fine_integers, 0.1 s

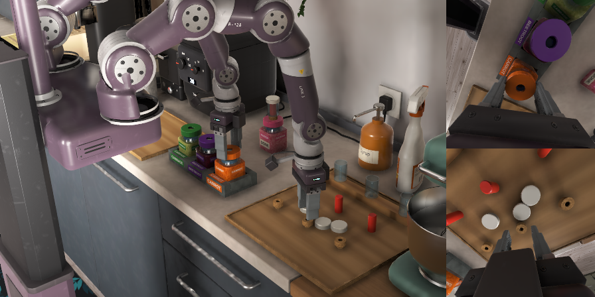R 426 -331 59, 1 0 -100, -37 -93 0, 44. L 409 -39 109, 0 1 -100, 94 33 0, 58. Base. Camera -495 -1311 914, 51 73 -46, 81 -59 -5
42580,-33086,5884,-30830,5878,-88,4445,40929,-3871,10942,-18094,-25625,-55,5833,0,0,0

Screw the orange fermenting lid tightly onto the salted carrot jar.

42574,-33106,5883,-30832,5878,-91,4445,40813,-3970,10879,-23523,-20645,94,5183,9,-1,0
